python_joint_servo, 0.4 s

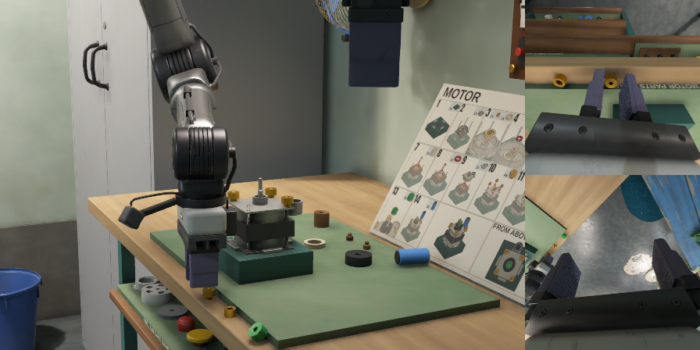R joints 52 61 -60 122 73 -95 55, 420 -300 361, 0 0 -100, 0 -100 0, 94. L joints 13 29 -79 106 18 -80 -83, 201 83 37, 0 0 -100, -35 94 0, 23. Torso joints 590. Base. Camera 400 -1014 418, -10 97 -21, 99 10 0
right.servo_j([0.902, 1.070, -1.051, 2.129, 1.269, -1.658, 0.964])
right.gripper.move(0.094)
left.servo_j([0.223, 0.503, -1.386, 1.848, 0.317, -1.399, -1.441])
left.gripper.move(0.023)
torso.move(0.590)
base.move(0.000, 0.000, 0.000)

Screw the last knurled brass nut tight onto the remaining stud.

left.servo_j([0.218, 0.491, -1.392, 1.791, 0.309, -1.354, -1.449])
